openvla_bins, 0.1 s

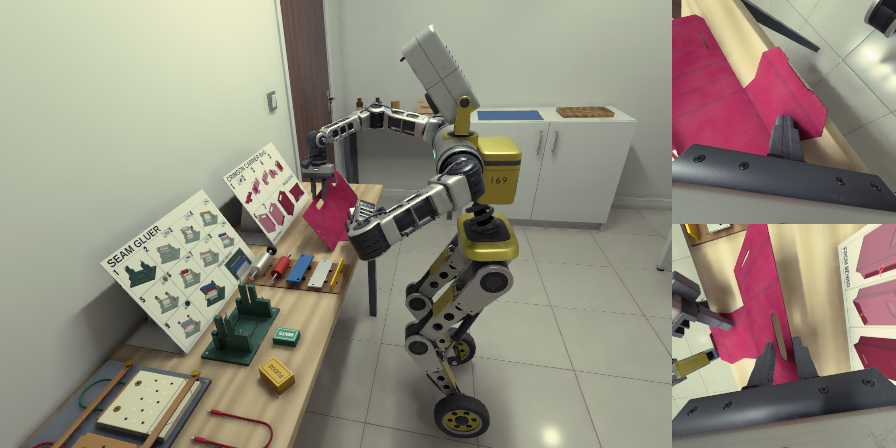R -63 -101 1387, 2 96 29, -97 -6 25, 26. L 66 37 1370, -13 37 92, 25 91 -34, 0. Base. Camera 707, -7 -88 -48

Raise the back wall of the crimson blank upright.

133 126 126 122 127 130 39 128 128 128 128 128 128 0 128 128 128
